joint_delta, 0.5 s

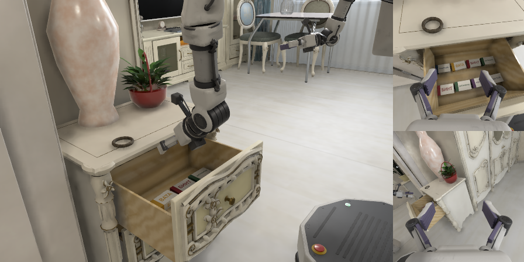R joints 109 42 94 87 -70 27, 597 -344 443, 65 75 -14, 70 -66 -28, 96. L joints 105 49 106 129 -43 -14, 522 452 288, 74 -18 -65, -23 -97 2, 88. Torso joints 573. Camera -53 1012 687, 60 -68 -41, -76 -65 -3

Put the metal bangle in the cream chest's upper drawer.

R501501501499500500500 L477411245247608873500
